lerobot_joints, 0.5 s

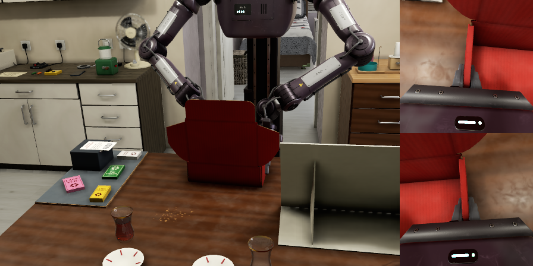R joints 24 38 -71 90 -7 -49 78, 475 -134 29, 53 3 -85, 5 -100 0, 9. L joints 37 35 -89 89 -11 -55 101, 463 105 29, 53 2 -85, 5 -100 0, 10. Torso joints 851. Base. Camera 1732 338 658, -88 -31 -35, -32 95 -5
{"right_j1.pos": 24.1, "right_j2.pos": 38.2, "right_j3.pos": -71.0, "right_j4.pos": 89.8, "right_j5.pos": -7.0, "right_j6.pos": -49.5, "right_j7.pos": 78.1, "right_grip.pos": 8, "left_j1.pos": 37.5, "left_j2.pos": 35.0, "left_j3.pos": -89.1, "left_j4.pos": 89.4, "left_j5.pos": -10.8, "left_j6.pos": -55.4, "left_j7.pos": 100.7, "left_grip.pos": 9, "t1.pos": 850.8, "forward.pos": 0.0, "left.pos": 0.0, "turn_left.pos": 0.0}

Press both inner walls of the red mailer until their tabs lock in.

{"right_j1.pos": 24.3, "right_j2.pos": 37.2, "right_j3.pos": -73.0, "right_j4.pos": 87.2, "right_j5.pos": -3.5, "right_j6.pos": -47.6, "right_j7.pos": 76.8, "right_grip.pos": 5, "left_j1.pos": 37.8, "left_j2.pos": 34.2, "left_j3.pos": -91.0, "left_j4.pos": 87.2, "left_j5.pos": -8.3, "left_j6.pos": -53.9, "left_j7.pos": 99.6, "left_grip.pos": 6, "t1.pos": 849.5, "forward.pos": 0.0, "left.pos": 0.0, "turn_left.pos": 0.0}
